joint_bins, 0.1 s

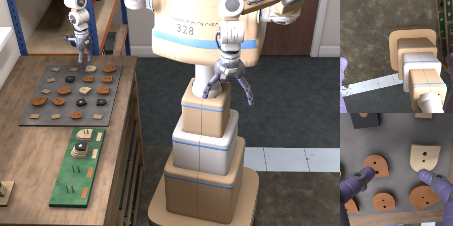R joints 84 140 -113 118 -63 -8 -120, -23 -570 879, 1 0 -100, -100 -9 -1, 56, tips 0 -36 146, 0 36 147. L joints 131 11 -119 88 -72 40 -107, 411 162 1123, 0 0 -100, 0 -100 0, 126, tips 0 75 146, 0 -74 147. Torso joints 551. Base. Camera 1635 372 2022, -75 -25 -61, -29 96 -3

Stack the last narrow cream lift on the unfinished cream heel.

124 126 118 121 141 132 121 114 128 128 128 128 128 128 128 128 128 128 128 128 128 255 128 128 128 128 128 128 128 128 128 128
